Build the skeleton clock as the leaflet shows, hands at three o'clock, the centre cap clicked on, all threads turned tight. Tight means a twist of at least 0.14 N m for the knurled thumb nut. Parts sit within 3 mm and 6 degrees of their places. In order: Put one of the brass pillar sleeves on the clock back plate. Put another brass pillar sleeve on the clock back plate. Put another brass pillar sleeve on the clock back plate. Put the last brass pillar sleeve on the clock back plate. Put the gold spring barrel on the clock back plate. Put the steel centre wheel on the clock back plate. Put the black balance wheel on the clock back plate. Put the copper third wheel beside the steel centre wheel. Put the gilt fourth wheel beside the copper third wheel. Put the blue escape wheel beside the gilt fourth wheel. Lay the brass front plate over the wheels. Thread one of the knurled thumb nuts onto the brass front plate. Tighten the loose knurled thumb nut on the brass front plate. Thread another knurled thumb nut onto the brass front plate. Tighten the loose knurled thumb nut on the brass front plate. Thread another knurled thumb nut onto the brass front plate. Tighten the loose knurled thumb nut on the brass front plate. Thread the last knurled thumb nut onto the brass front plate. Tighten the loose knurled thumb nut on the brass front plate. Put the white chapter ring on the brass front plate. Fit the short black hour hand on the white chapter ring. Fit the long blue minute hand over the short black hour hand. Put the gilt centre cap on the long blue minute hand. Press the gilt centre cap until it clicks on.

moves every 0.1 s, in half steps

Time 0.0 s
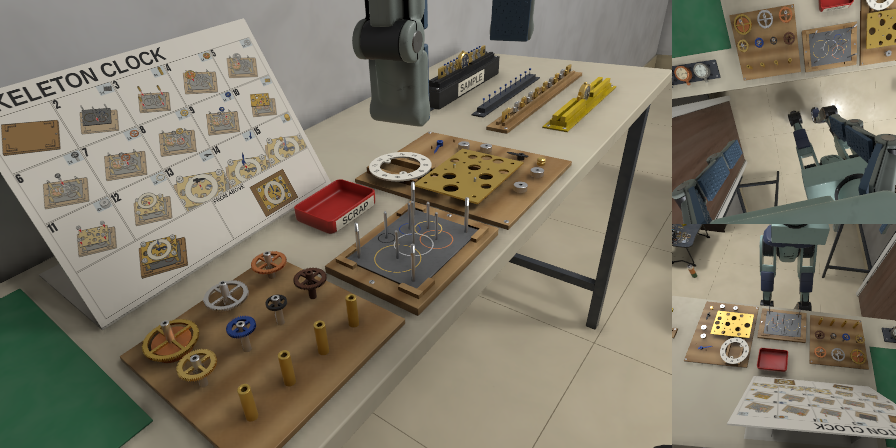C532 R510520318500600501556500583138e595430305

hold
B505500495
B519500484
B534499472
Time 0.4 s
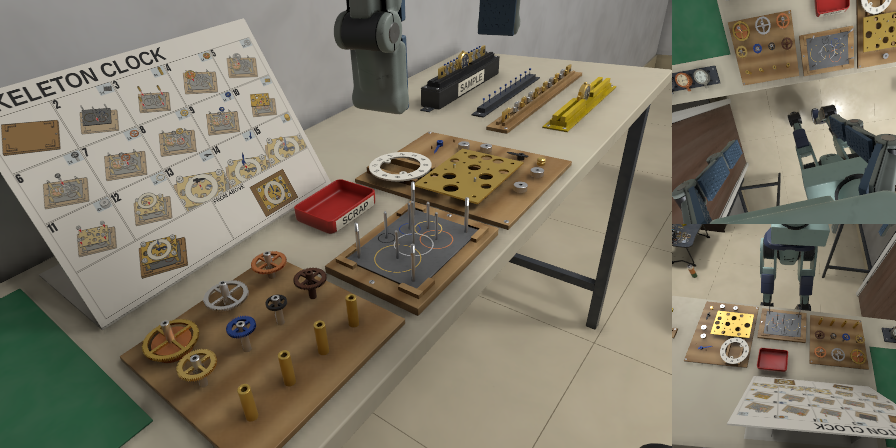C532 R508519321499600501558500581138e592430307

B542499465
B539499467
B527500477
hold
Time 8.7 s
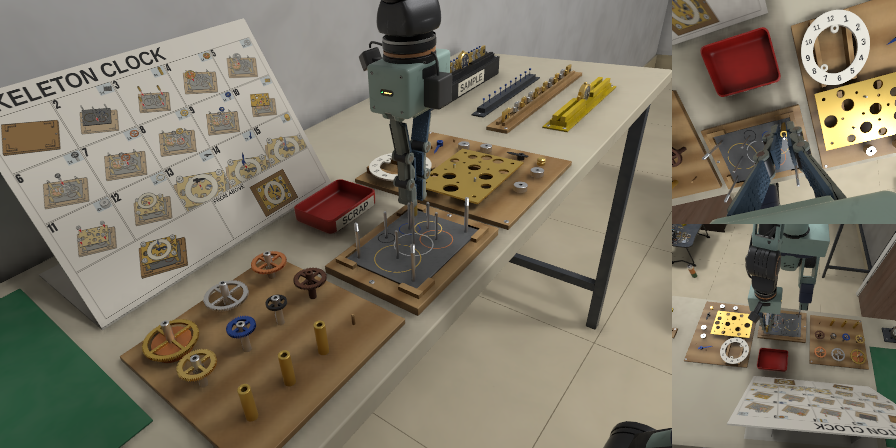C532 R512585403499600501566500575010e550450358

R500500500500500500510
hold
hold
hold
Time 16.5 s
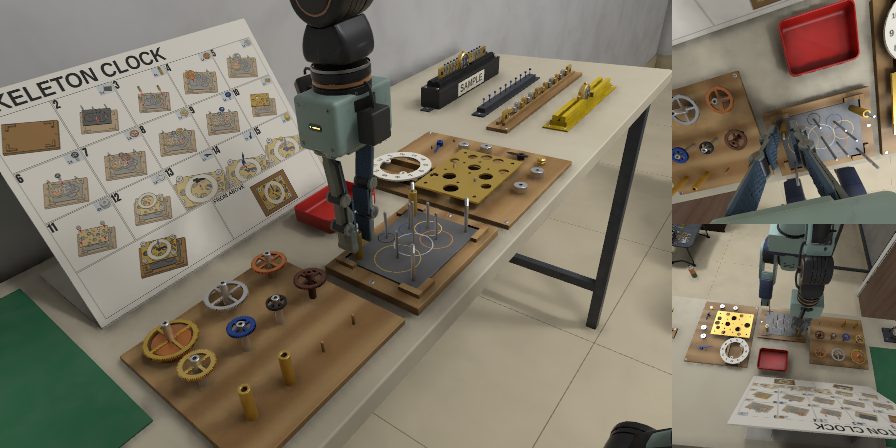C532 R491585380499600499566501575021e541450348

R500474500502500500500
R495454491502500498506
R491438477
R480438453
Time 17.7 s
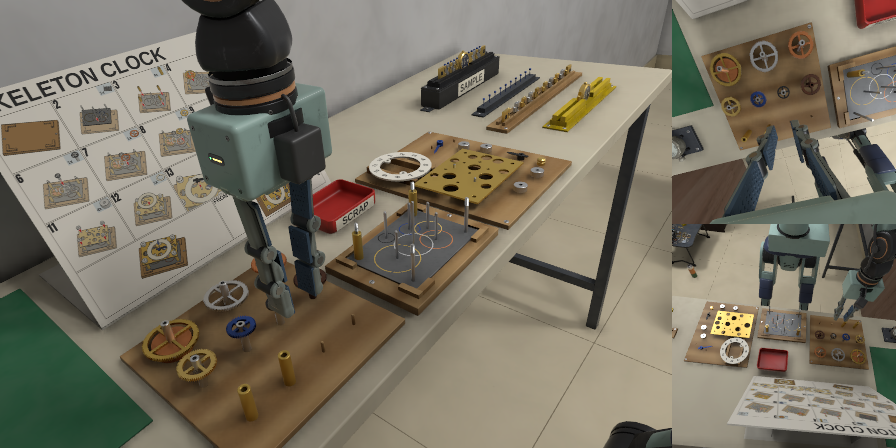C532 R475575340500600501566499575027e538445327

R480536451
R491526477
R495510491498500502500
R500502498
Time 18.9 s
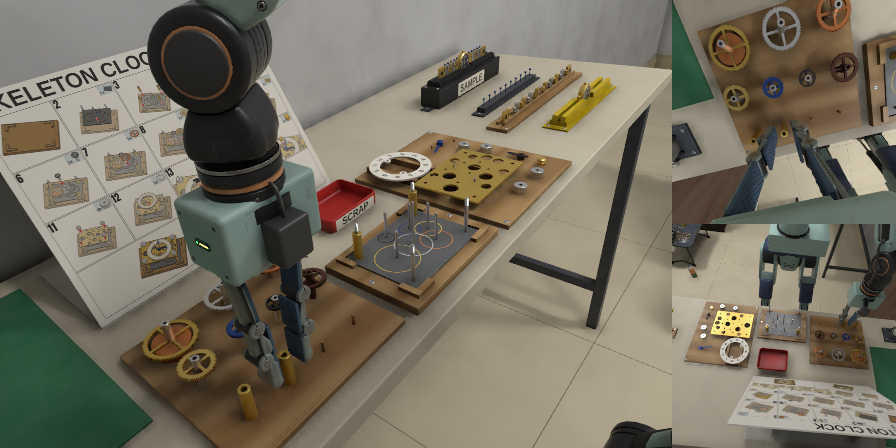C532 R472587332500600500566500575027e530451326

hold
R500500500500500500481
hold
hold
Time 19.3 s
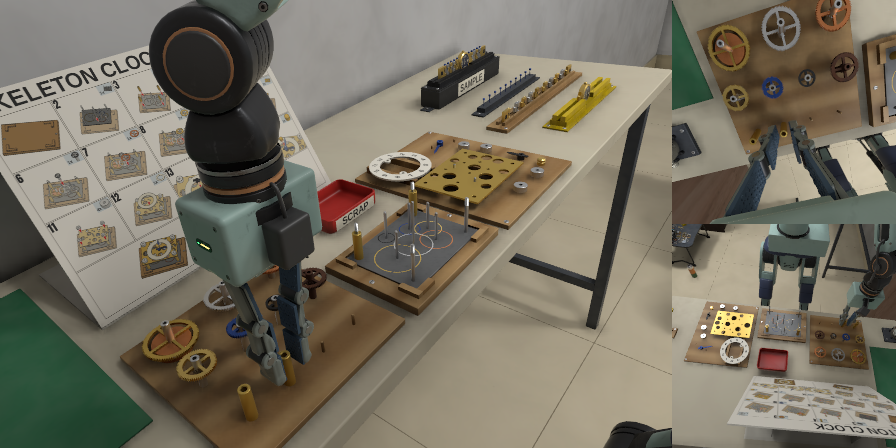C532 R472587333499600500566501575021e530451326

hold
hold
hold
R500496500500500500497
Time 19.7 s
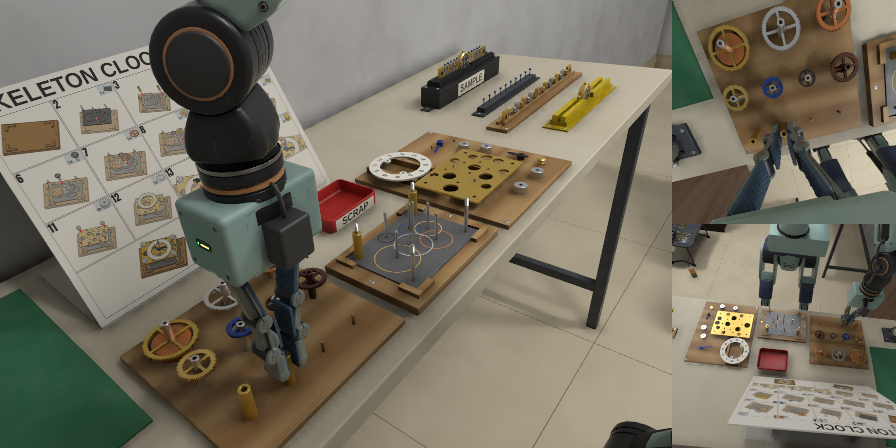C532 R472587332499600500566500575010e530451326

R500476500500500500497
R503456504500500500497
R523452525500500500497
R547458548500500500497
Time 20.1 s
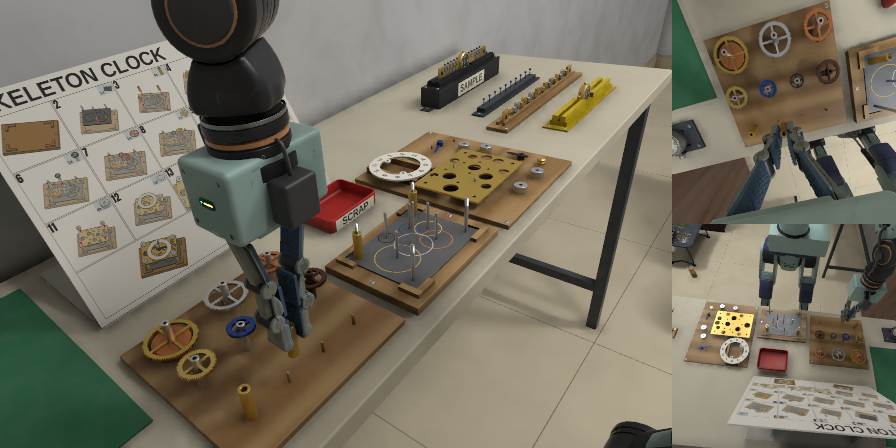C532 R475578336499600500566500575010e536447326

R561468562500500500497
R568474567500500500497
R570480571500500498497
R572482573500500498497
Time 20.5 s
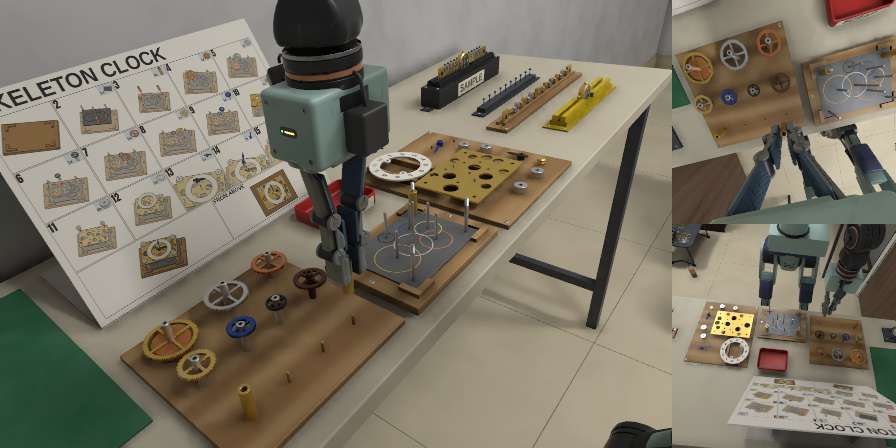C532 R490573351499600500566501575010e548440331

R570484573500500498497
R570486571500502500497
R572488571500502500497
R572488571502500498500
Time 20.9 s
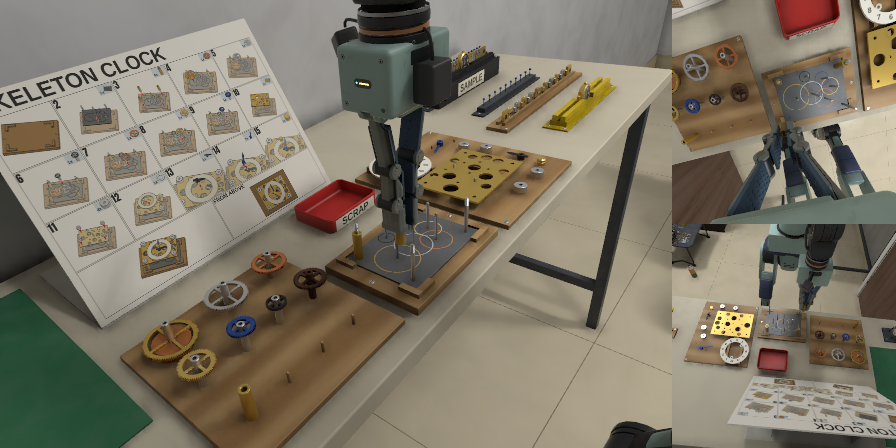C532 R506570367499600500566501575010e557437334

R572490573502500498497
R572494573500500498497
R570496571
R564500566
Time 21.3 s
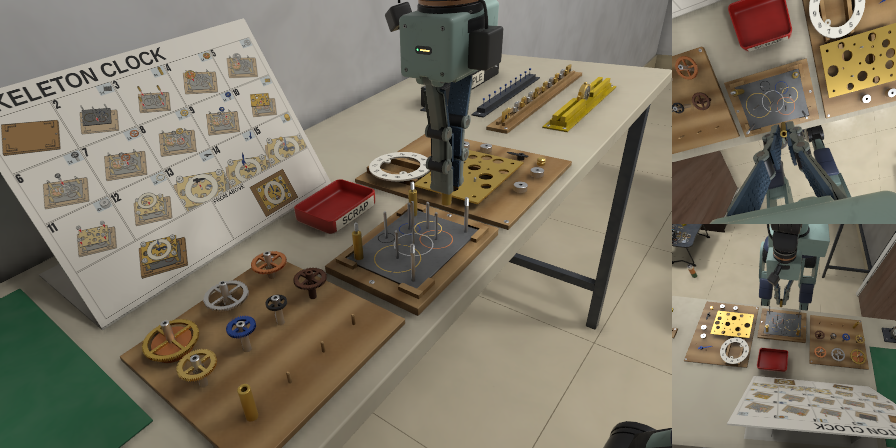C532 R522568383499600500566501575010e564436338

R550508550
R532516532
R516512516
hold
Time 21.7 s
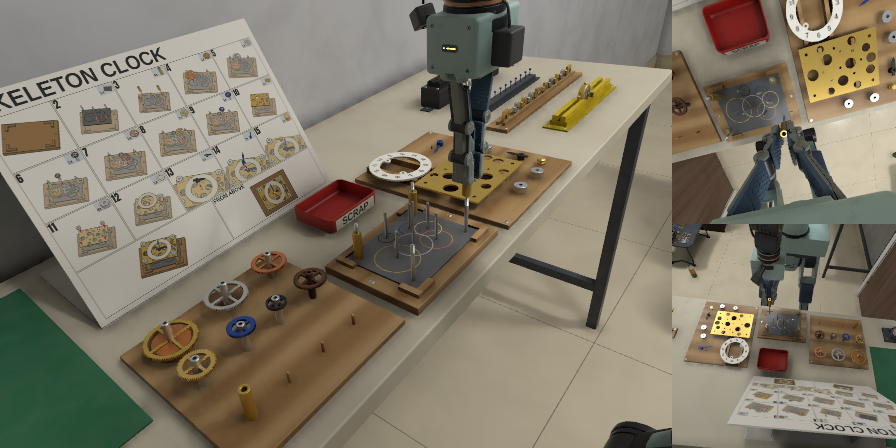C532 R528571390500600500566500575010e565437342

R500500500502500500497
hold
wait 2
R500502498
R500504498498500498500
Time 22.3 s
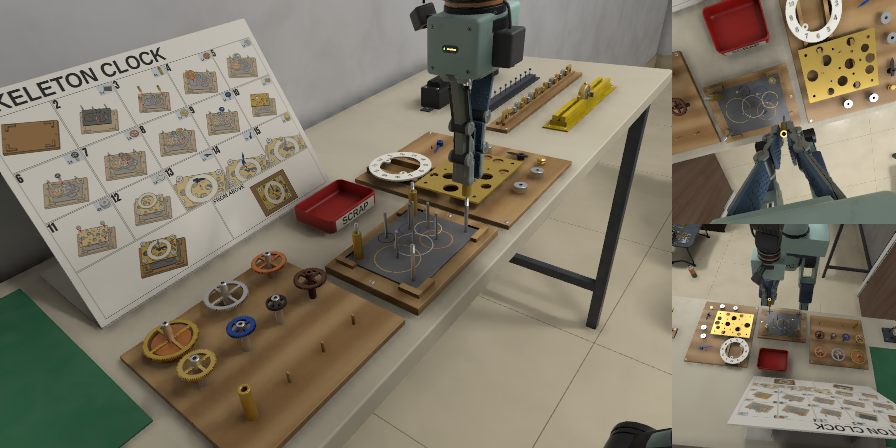C532 R528571389500600501566500575010e565437341

R500508500
R500512502500500500500
R500522500
R500534500
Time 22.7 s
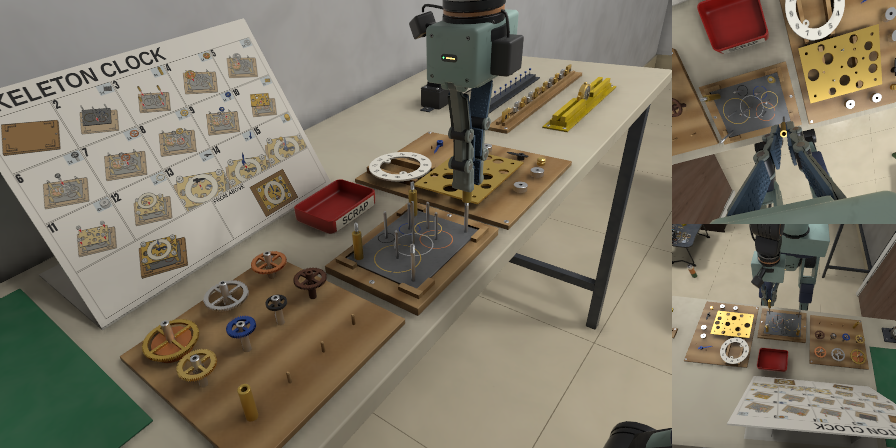C532 R528573390500600500566500575010e563438343

R500542500
R500542500
R500536500
R500528500
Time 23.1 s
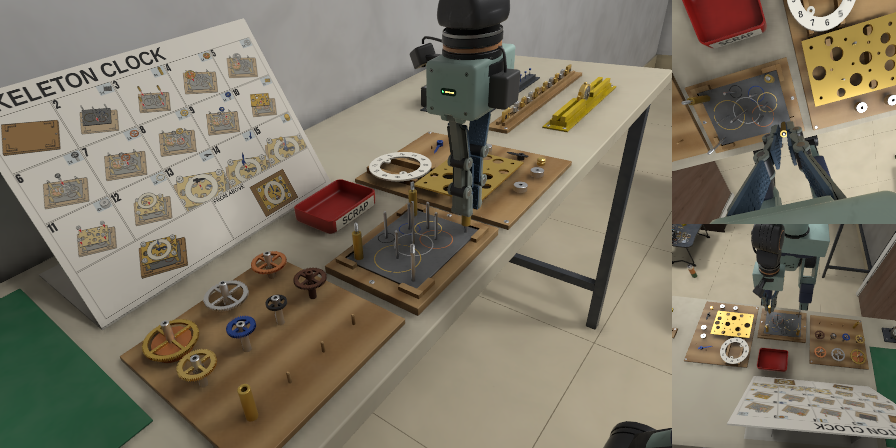C532 R528583389500600500566500575010e558441349

R500516500
hold
R500498500500500500497
R500498500
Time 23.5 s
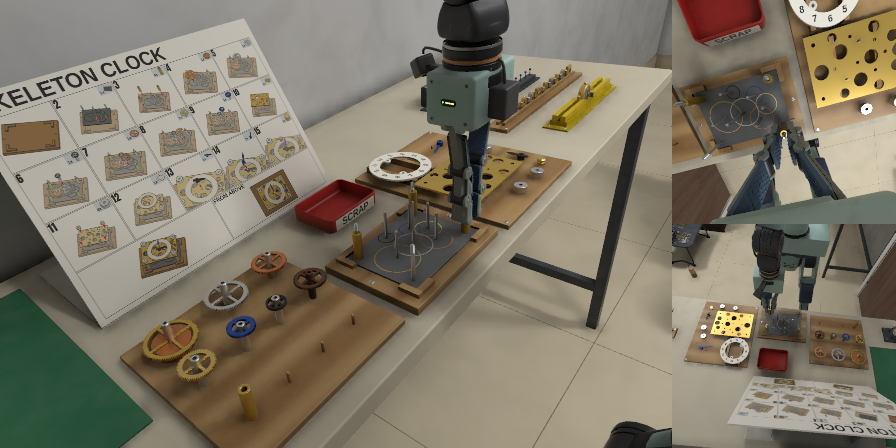C532 R528585389500600500566500575010e557442350

hold
hold
hold
R500500500500500500510
hold
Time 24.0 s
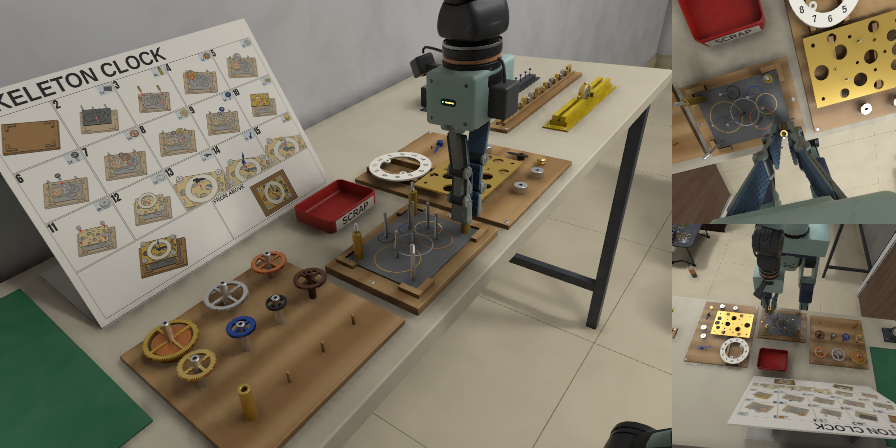C532 R528585389500600500566500575012e557442350

hold
hold
R500490500
R500472500
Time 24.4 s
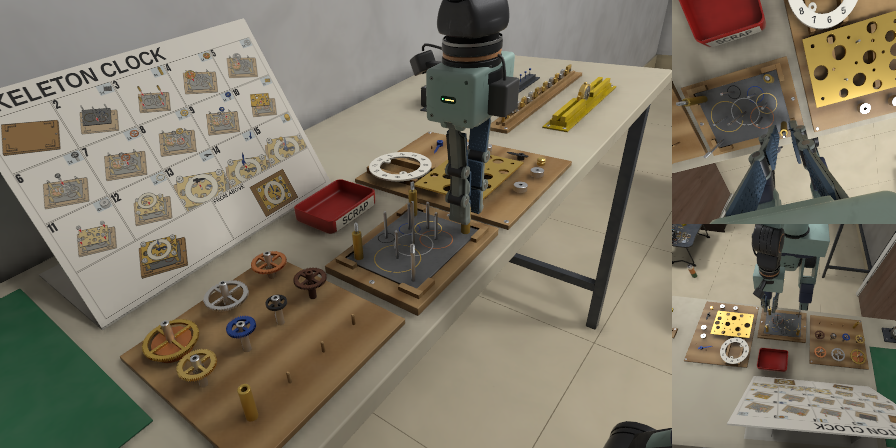C532 R528584389500600500566500575021e558442349

R491454491500498500506
R475442475
R455446456500500500500
R439460438
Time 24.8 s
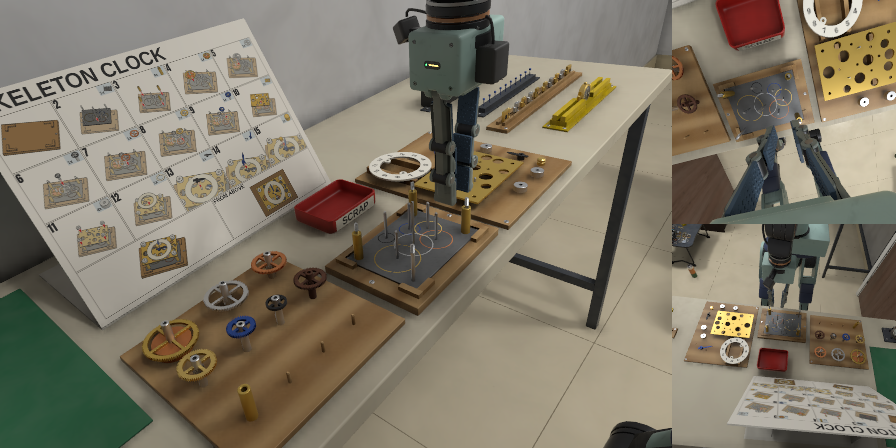C532 R521572382500600501566499575027e562437341

R430476429
R427488425
R425494422
R425500424
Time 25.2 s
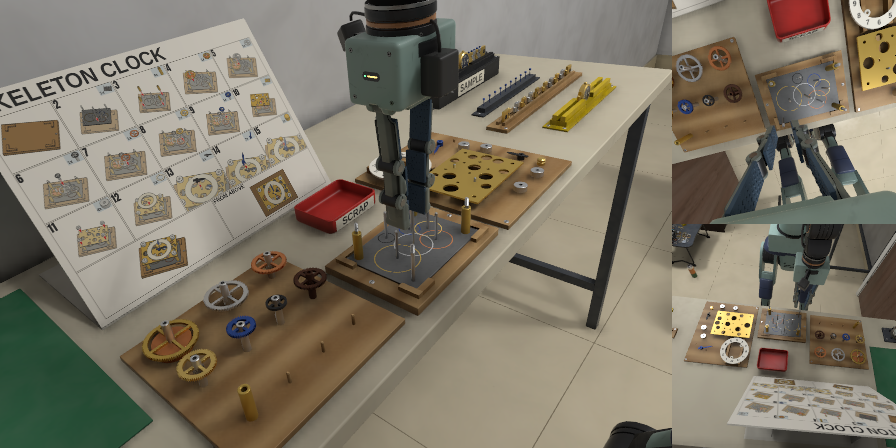C532 R504569366500600501566499575027e558437334

R425504422
R425508424
R427510425
R427512425
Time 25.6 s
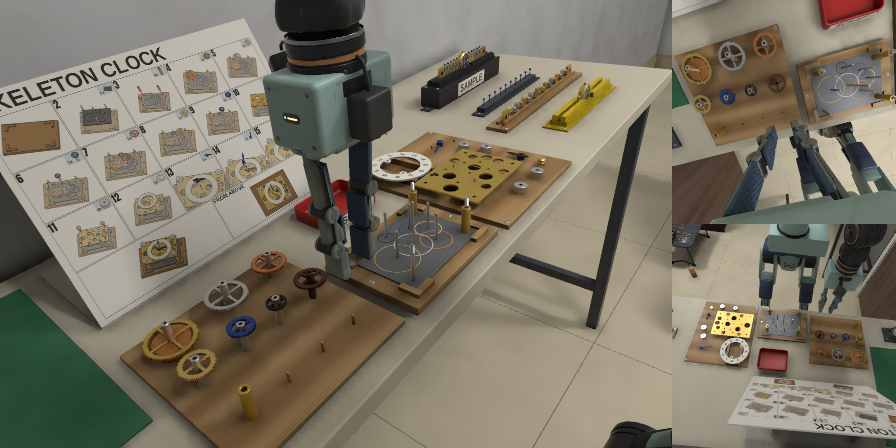C532 R490570350500600501566499575027e549439330

R427514425
R427518425
R427522425
R428526427
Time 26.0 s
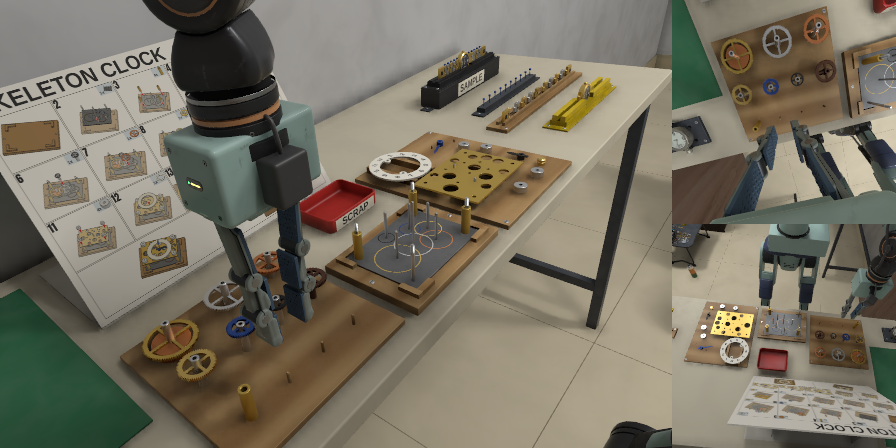C532 R473574334500600500566499575027e538445325

R439528438
R459528459
R478522479
R491510493
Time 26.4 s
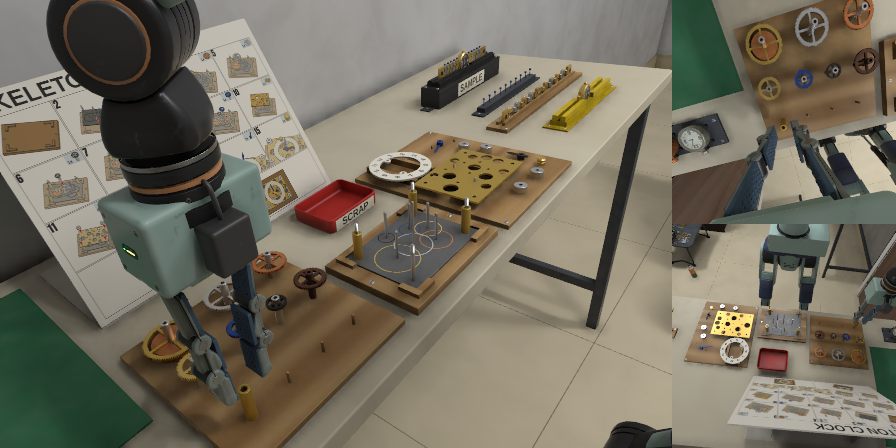C532 R464580323500600500566499575027e529452321

hold
hold
hold
R500512500
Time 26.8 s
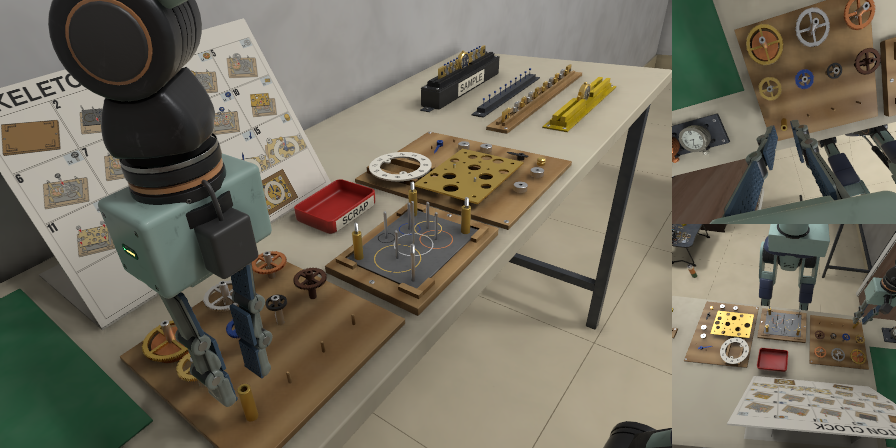C532 R463580323500600500566500575027e529452322

R500526500
R500530500
R502524500
R502516500
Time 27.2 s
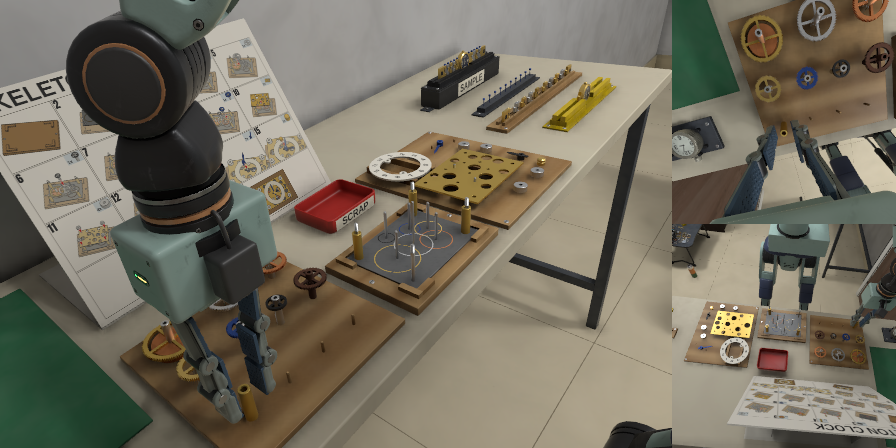C532 R464586323500600500566500575027e526454322

hold
hold
R500498500500500502481
hold
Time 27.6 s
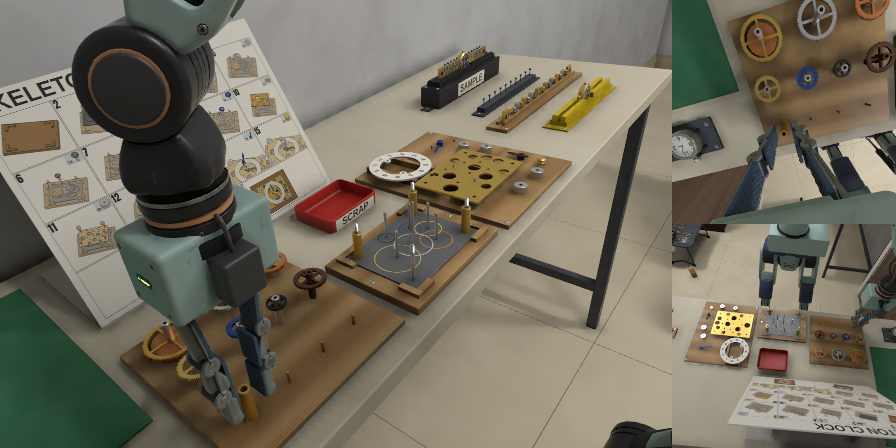C532 R464587323499600500566501575021e526454322

hold
hold
hold
hold
R500496500500500500497
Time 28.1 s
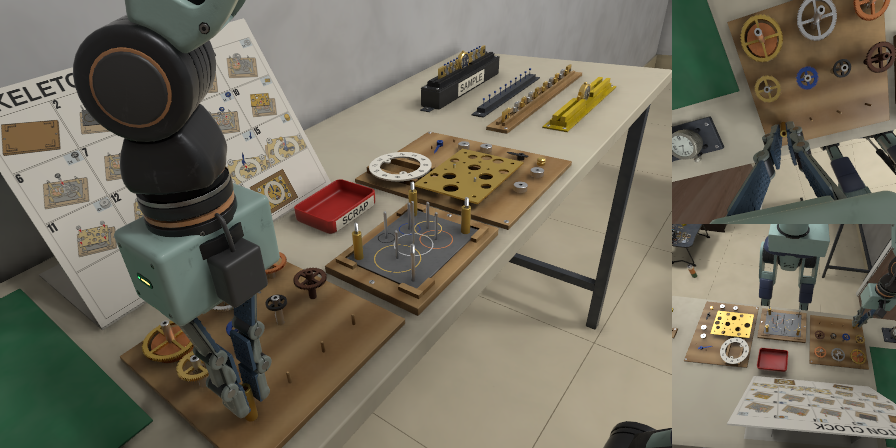C532 R464587323499600500566501575010e526454322

R500478500500500500497
R503456504500500500497
R525450525500500498497
R550452549500500498497
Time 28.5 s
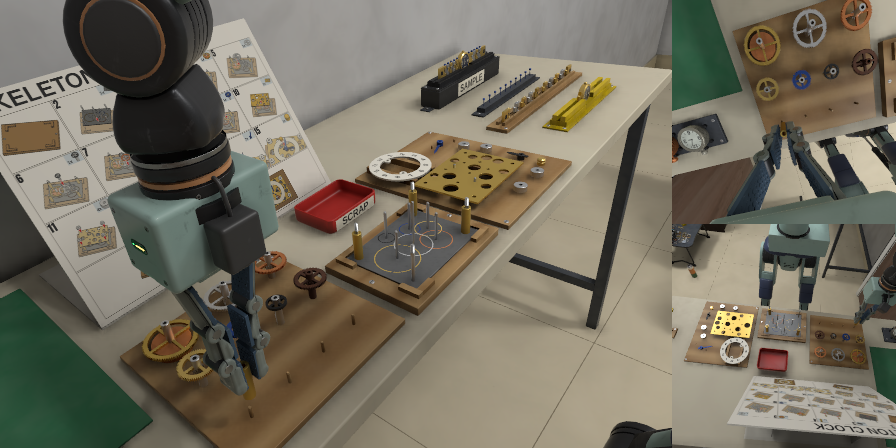C532 R466579325499600500566500575010e531450322

R567462565500500500497
R574470572
R576476574
R576478574500500498497
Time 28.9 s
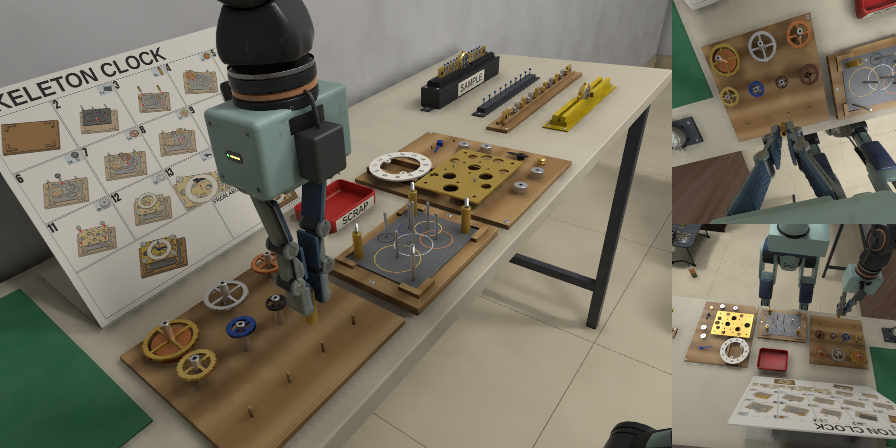C532 R479572339499600500566501575010e545441328

R576482574
R576486574500500498497
R576492574500500498497
R572498569500500498497
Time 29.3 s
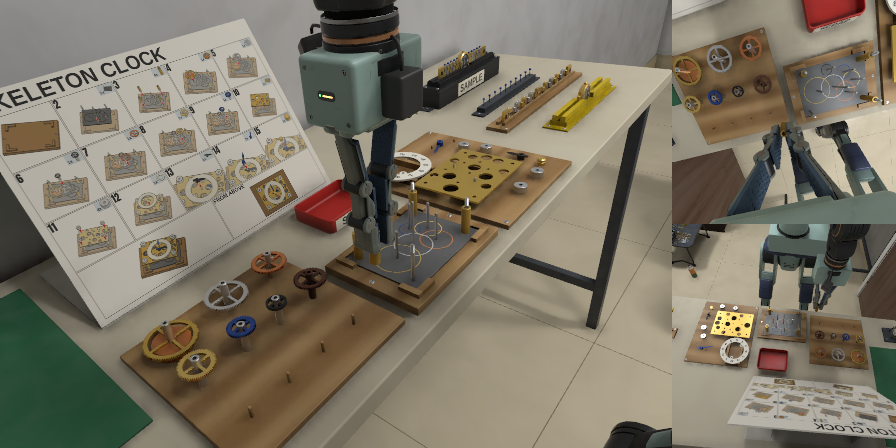C532 R498569357499600500566501575010e556437331

R556506555
R536514535500500498497
R516512516
hold
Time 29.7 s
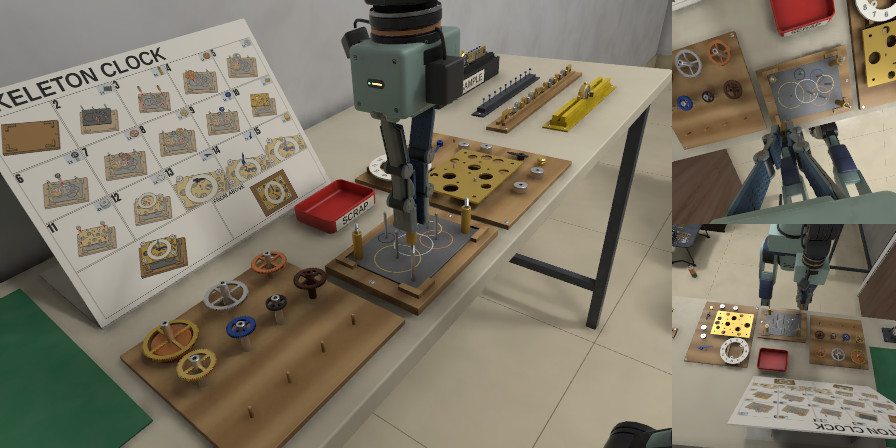C532 R507571366500600500566501575010e558437334

R500500500502502500497
hold
R500500500500500500500
hold
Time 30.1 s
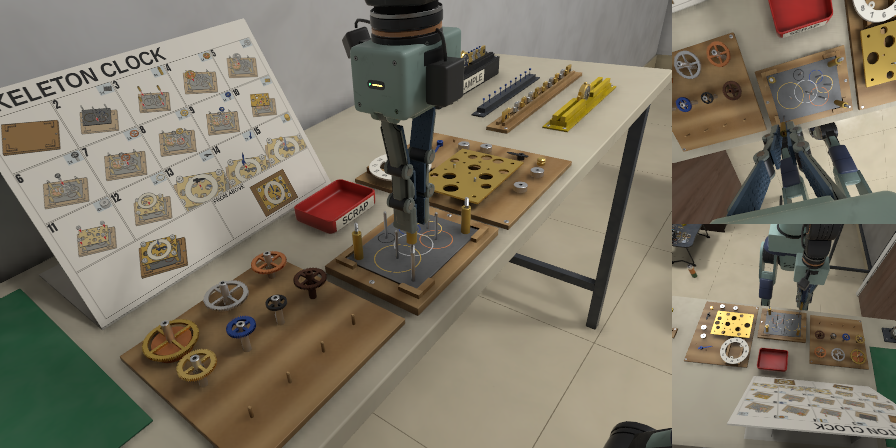C532 R507571366499600500566500575010e558437334

hold
R500502500
R500506500502500498500
R500510500
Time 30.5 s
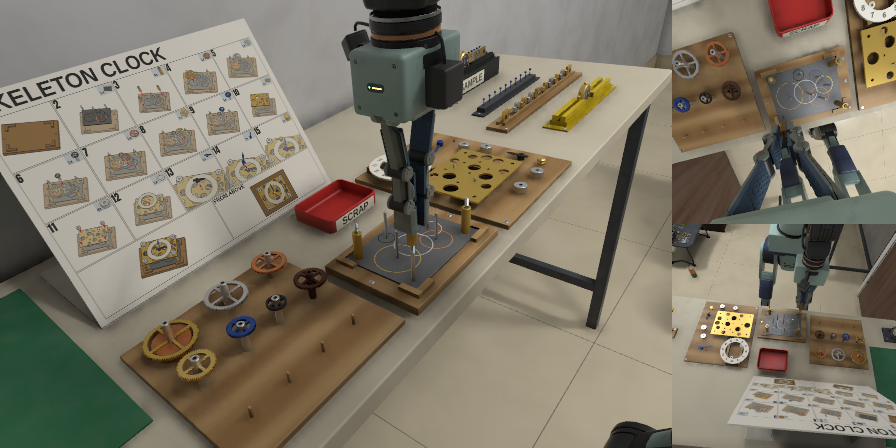C532 R507572366500600501566499575010e558437334

R500512500500500500497
R500522500
R500534500
R500542500
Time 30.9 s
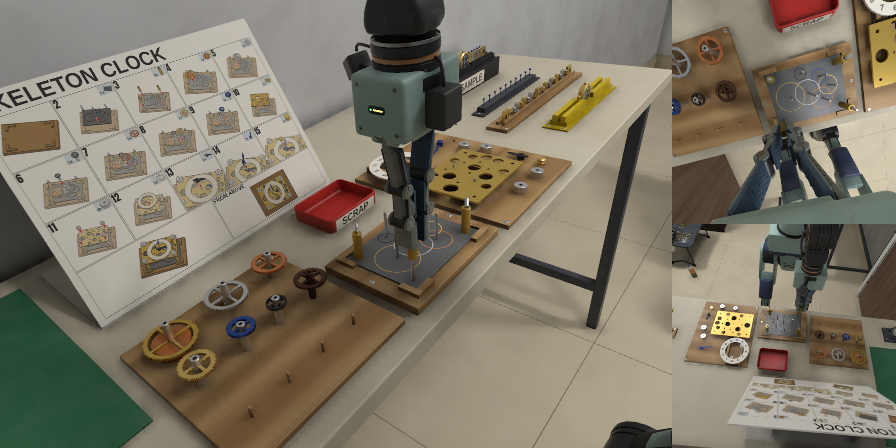C532 R507578366500600501566499575010e554439336

R500542500
R500536500
R500526500500500500497
R500514500500500500497
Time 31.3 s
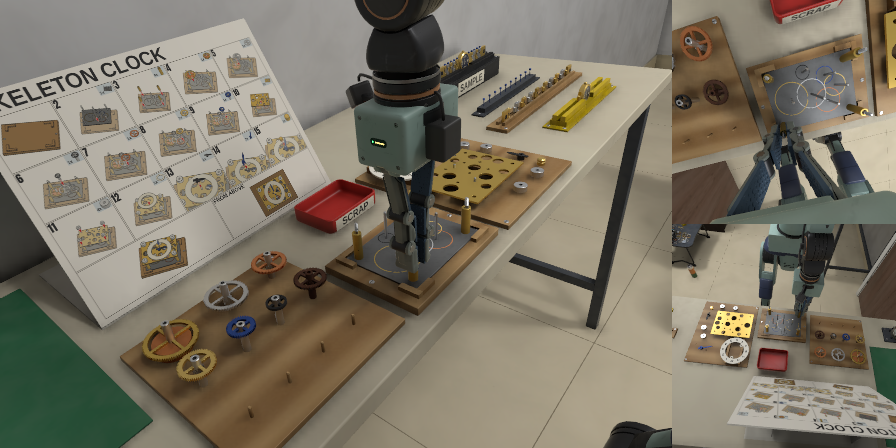C532 R507585366500600501566499575010e549442339

R500506500502500500497
R500500500502500500497
hold
R500500500498500500497
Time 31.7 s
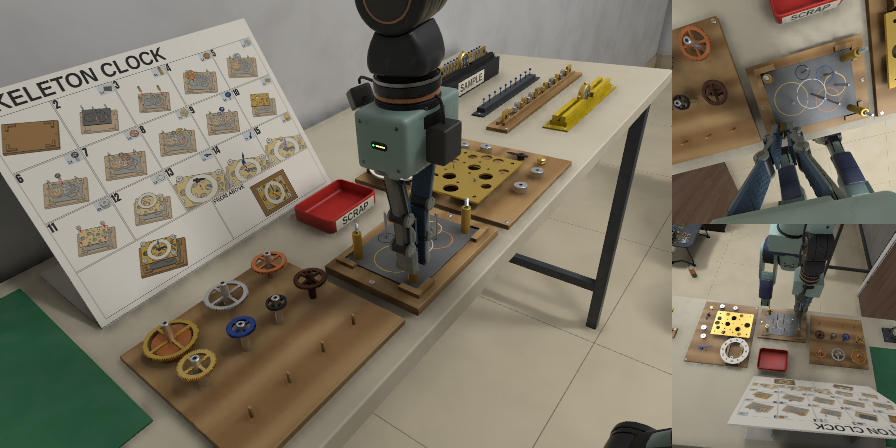C532 R507585366500600501566499575010e549442339

R500500500498500500497
R500500500500500500500
R500500500500500500497
R500500500500500500497
R500500500500500500510
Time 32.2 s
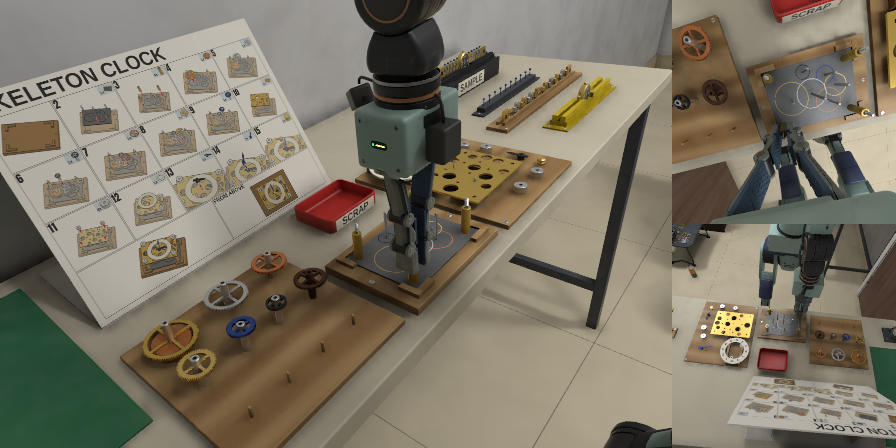C532 R507585366500600501566499575010e549442340

hold
hold
hold
R500498500
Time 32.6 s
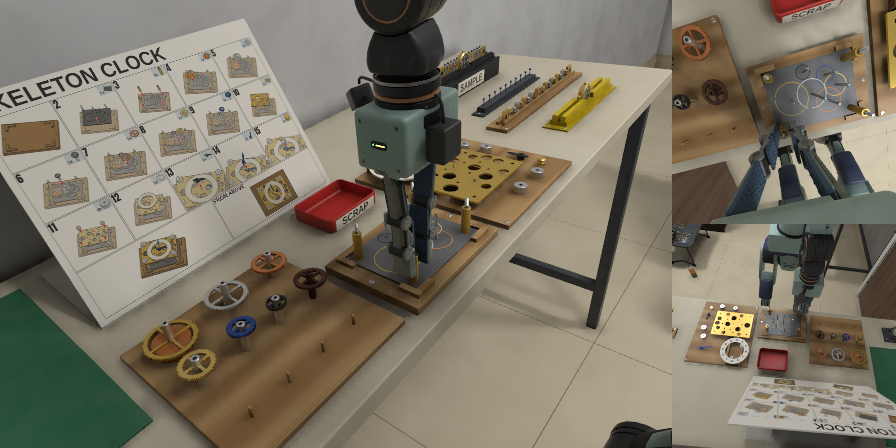C532 R507585366500600501566499575021e549442340

R500482500
R496464500500498502503
R482448496500502502500
R465440490498510500500
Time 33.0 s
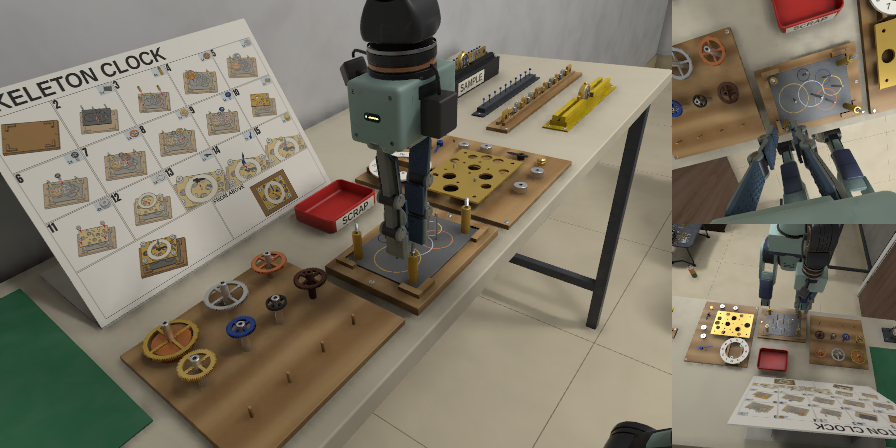C532 R504576365499600501567500574024e553439337

R438450482498518498500
R418468478500522500500
R408482477500524500500
R406492474500526500500
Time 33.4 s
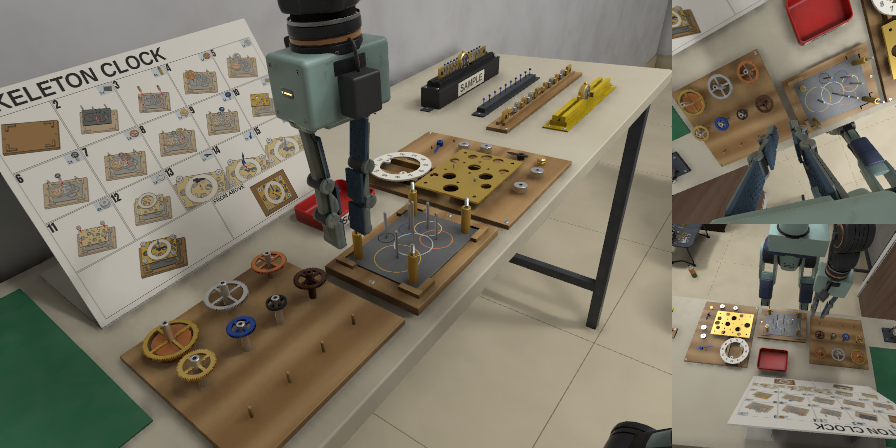C532 R487569361500600500579500561024e548441333

R402500474500526500500
R404506474500526502500
R406510476500526502500
R406514476500526502500
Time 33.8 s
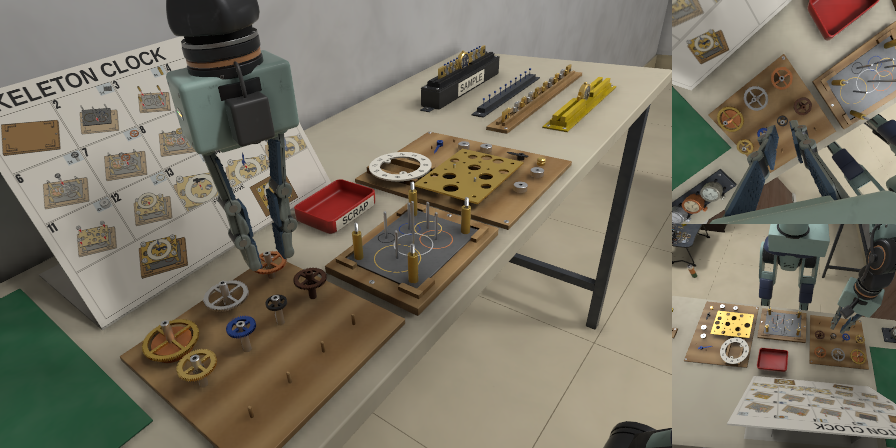C532 R466570355500600500590500544024e535448332

R406518474500526502500
R406520474500526502500
R408524477500524502500
R414530477500522502500
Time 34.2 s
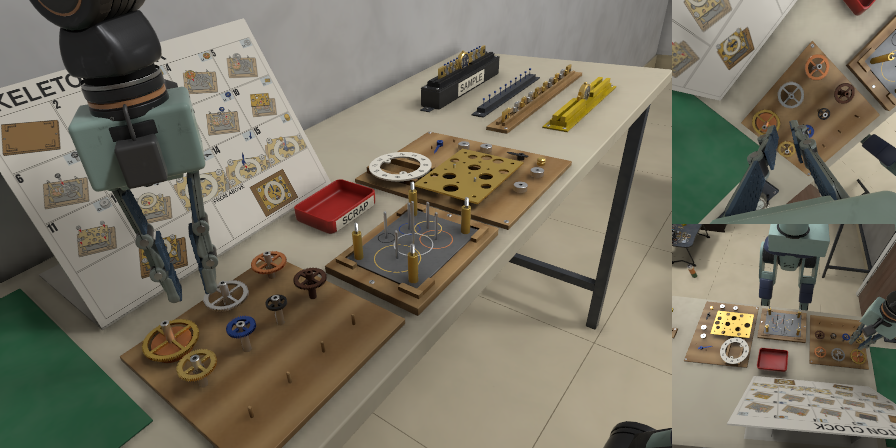C532 R448574350500600500596500528024e521461329

R437532484502516502500
R463528489502510502500
R484516496
R496504500500502502500
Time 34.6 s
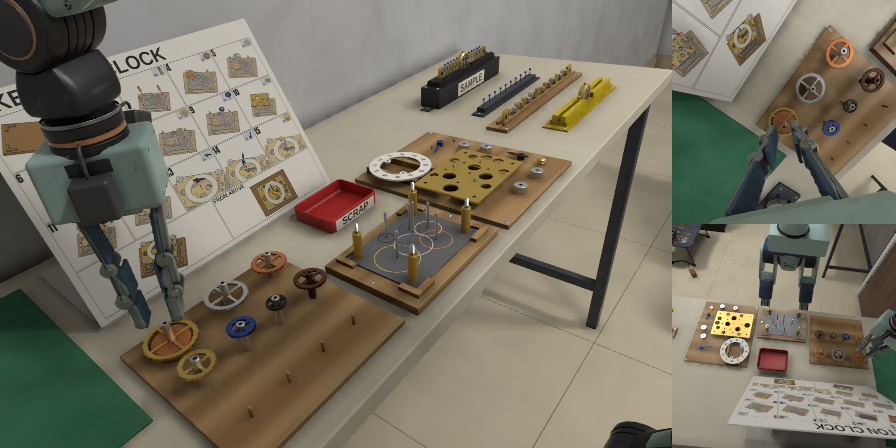C532 R438580347500600500598500520024e514469328

hold
hold
R500514502
R500526502
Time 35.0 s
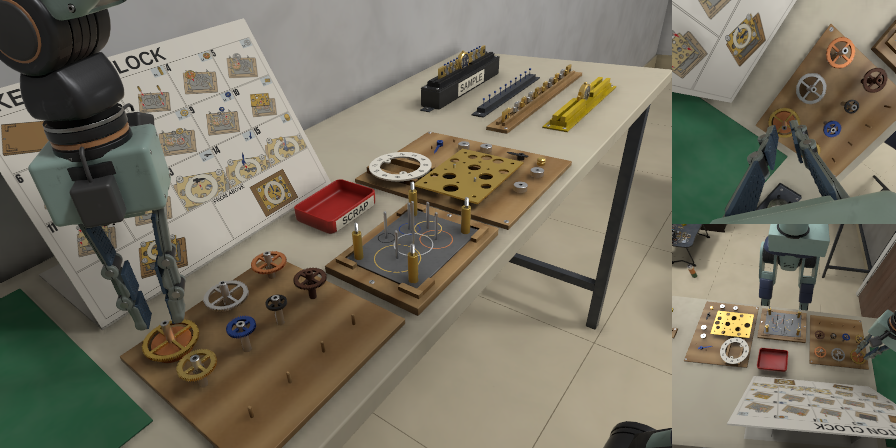C532 R438581347499600500598501519024e514470328

R500530500
R502526500
R500516500
hold
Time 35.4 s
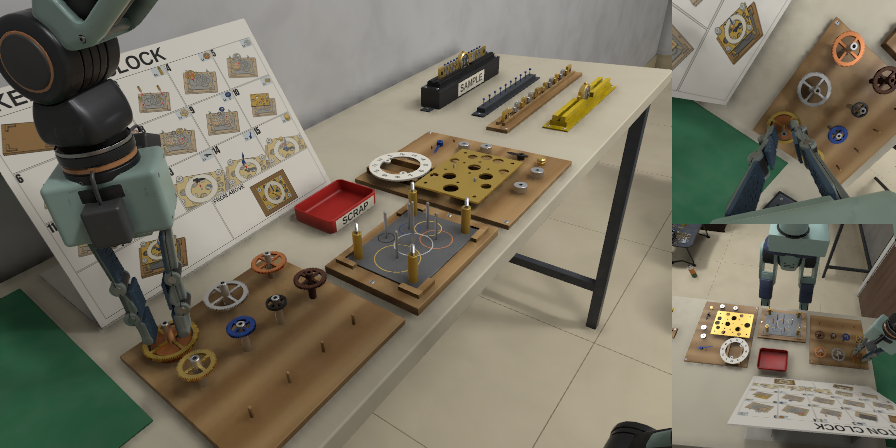C532 R438586347499600500598501519024e512472328

hold
R502500500500500500483
hold
hold
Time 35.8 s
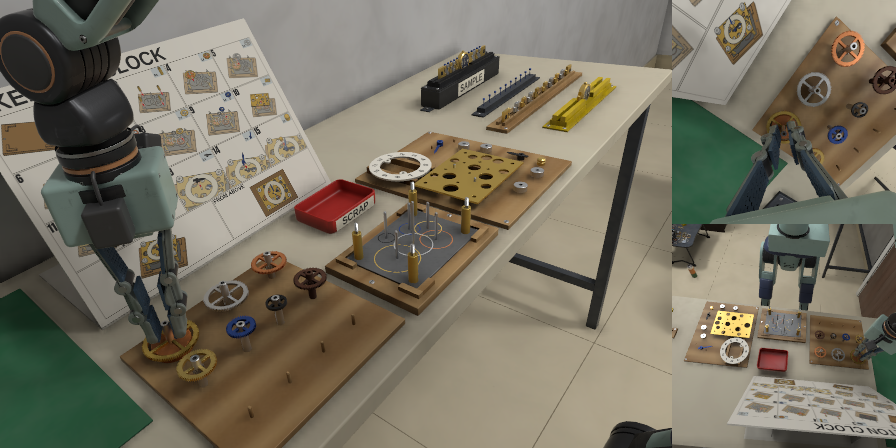C532 R438586347499600500598501519015e512472328

hold
hold
hold
R500496500500500500497
R500476500
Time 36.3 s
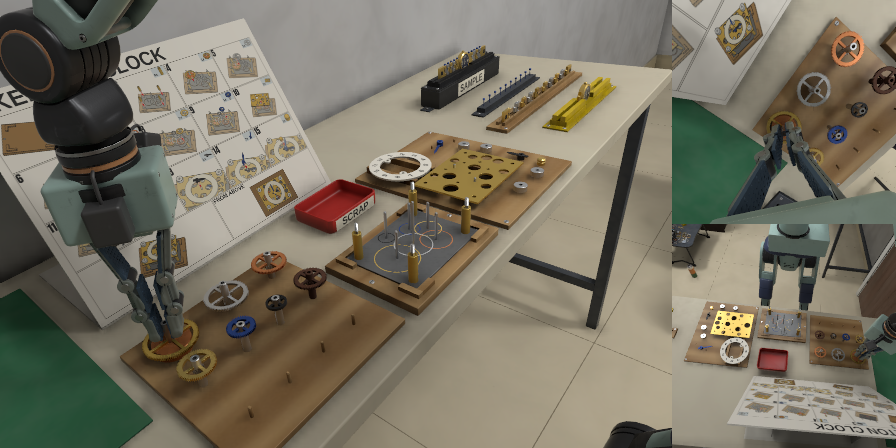C532 R438586347500600500598500519008e512472328

R504456502
R533452514
R565458530
R584466540
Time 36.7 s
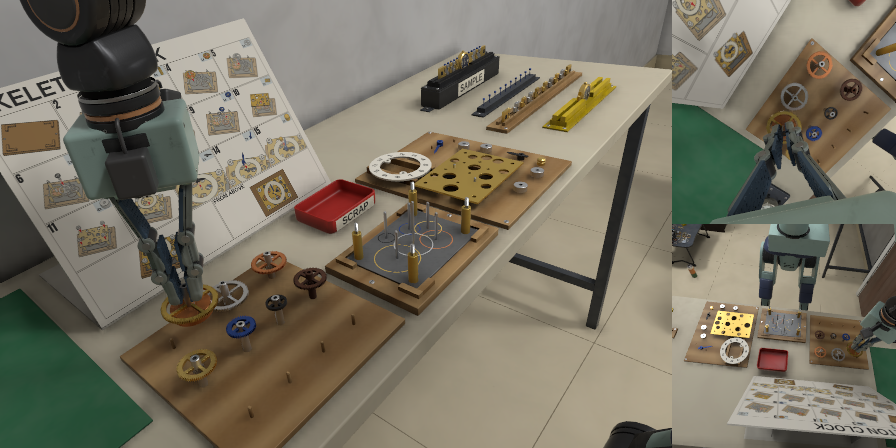C532 R448576352499600500598501519008e519463329

R593476544
R595482544
R597484544
R595486544
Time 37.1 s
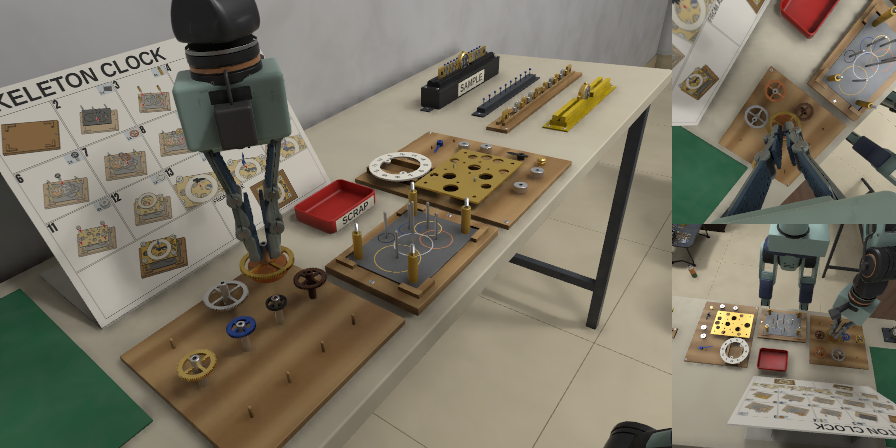C532 R466573361499600500598501519008e532451332

R595490544
R595492544
R597494544
R595496544
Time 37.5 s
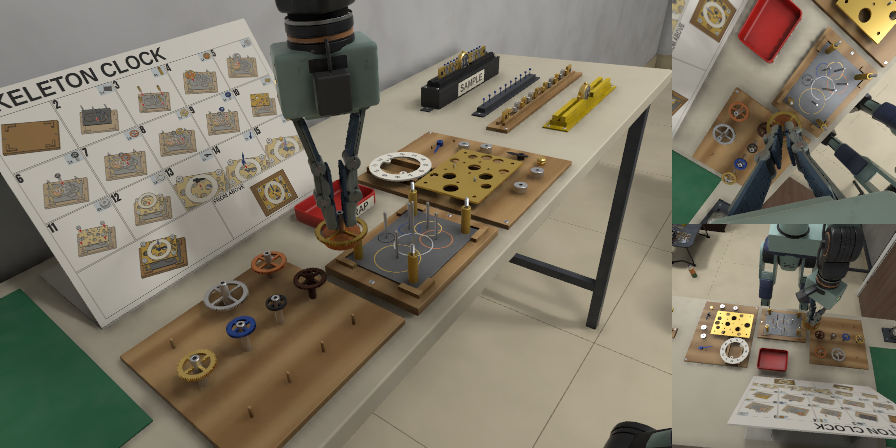C532 R490571372499600500598501520008e544443335

R592502541
R569510533
R544516519
R521514511
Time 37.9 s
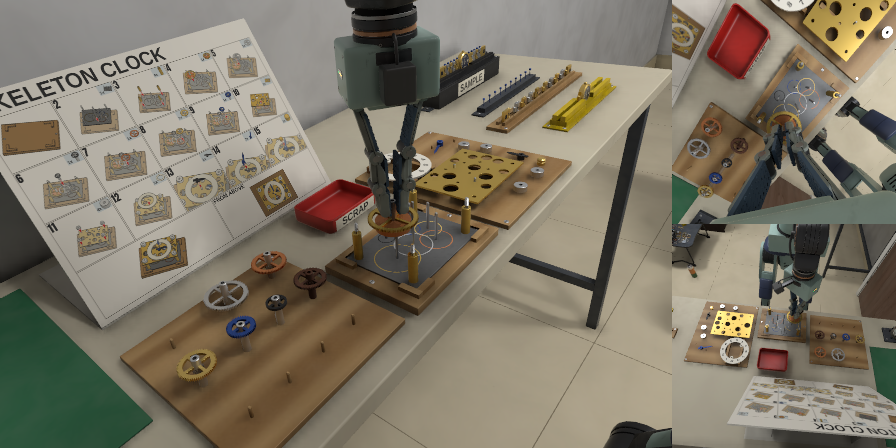C532 R503573378499600500598501520008e551440338

hold
hold
hold
R500502500
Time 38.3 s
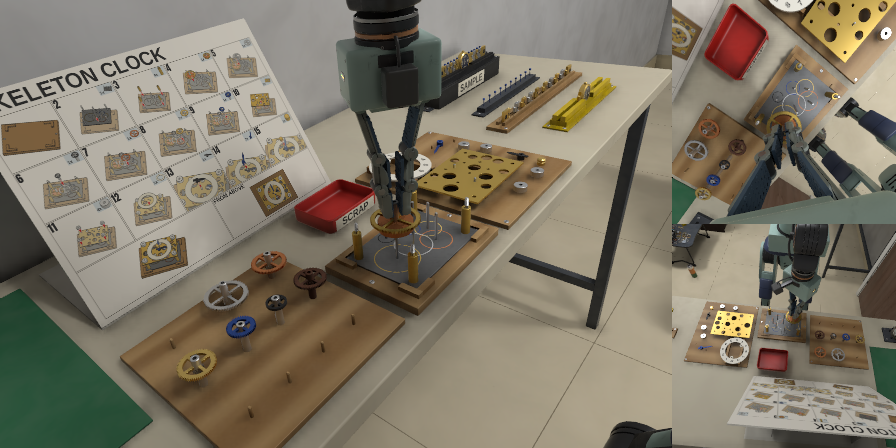C532 R503573378500600500598500520008e551441338

R500506500500500498500
R500508500
R498510500
R500518500
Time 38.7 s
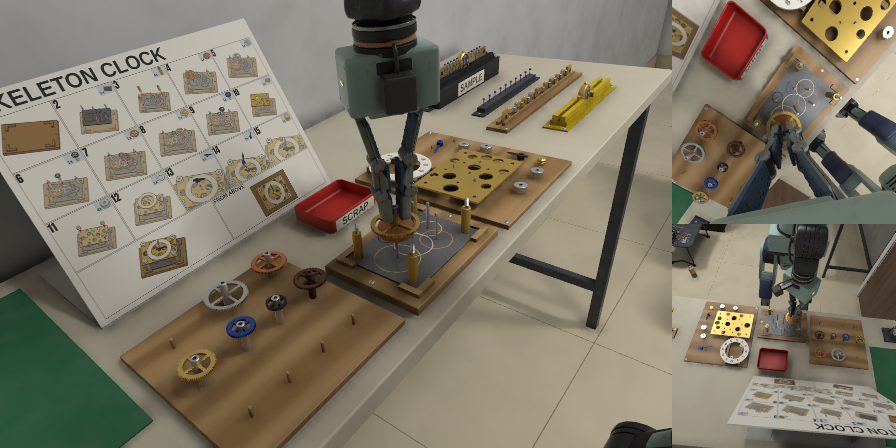C532 R503576378500600500598500520008e549442338

R500528500
R500534498
R500534500
R502528500
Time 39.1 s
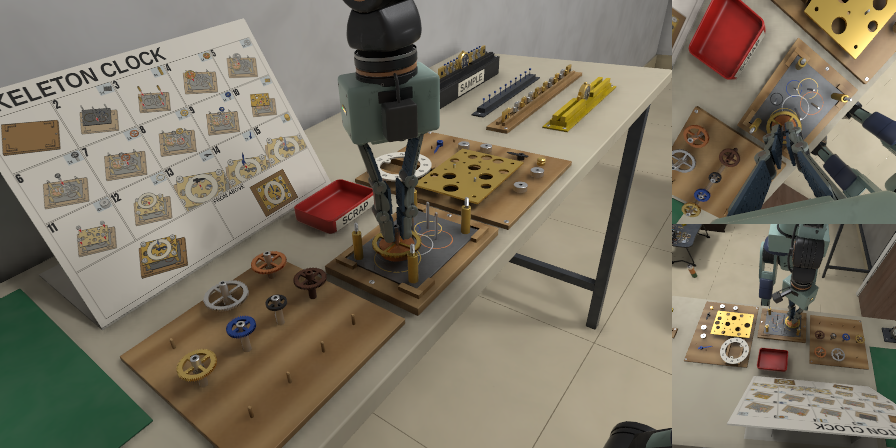C532 R503583378500600500598499520008e545444341

R500520500
hold
R500502500
hold
hold
